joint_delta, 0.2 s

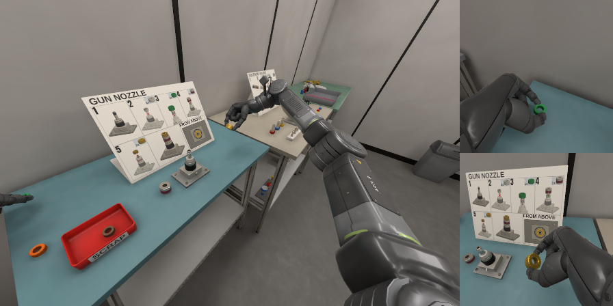R joints 101 49 -71 43 124 -80 -8, 635 -348 157, -20 64 -75, 95 30 0, 15, tips 14 25 124, 15 65 125, 7 45 62, -10 43 56, -22 42 51. L joints 93 58 -89 104 33 -66 135, 651 298 46, 61 -36 -71, -51 -86 0, 8, tips 15 -29 124, 16 -59 125, 6 -44 68, -10 -40 61, -21 -40 55. Torso joints 189. Base. Camera 153 -46 436, 68 -44 -59, -49 -87 8

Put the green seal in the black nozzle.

R500499500498500500499485t502514497i502486496m500499501r500500500l501500500 L535494525517558496434492t501484495i502515495m500500497r500499497l500500499 B500500500
